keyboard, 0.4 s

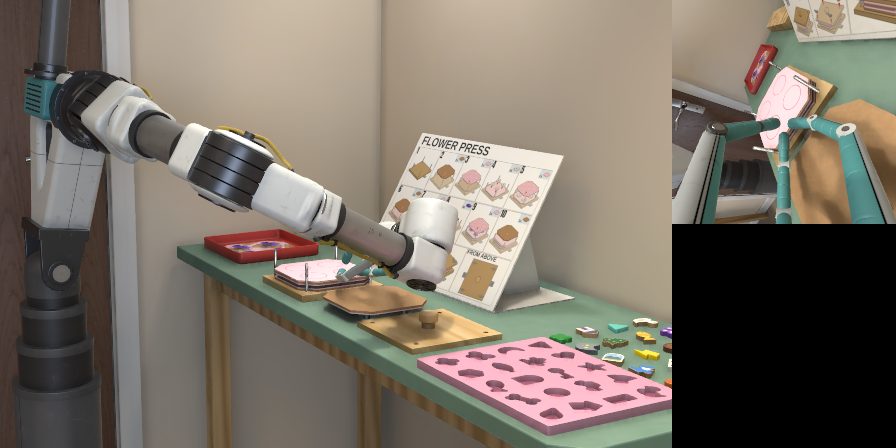R 24 458 1932, -44 42 80, 20 91 -37, 12, tips 0 -13 200, 10 6 199, -11 6 200. Base. Camera 518, 0 19 98, 100 0 0

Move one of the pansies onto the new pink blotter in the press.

> d4 r23 s8 x1
